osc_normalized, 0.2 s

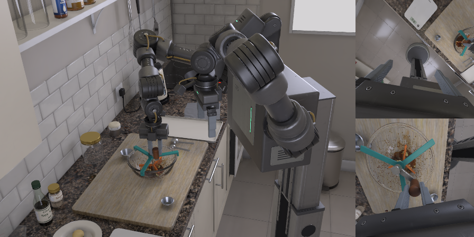R 423 -200 170, -1 -1 -100, -94 35 0, 26. L 302 139 464, 0 0 -100, 0 -100 0, 110. Base. Camera 578 1158 1063, -16 -86 -48, -98 21 -5

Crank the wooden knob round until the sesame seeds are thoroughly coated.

[0.230, -0.072, 0.001, 0.000, 0.000, 0.000, 0.99, 0.000, 0.000, 0.000, 0.000, 0.000, 0.000, -1.00, 0.000, 0.000, 0.000]
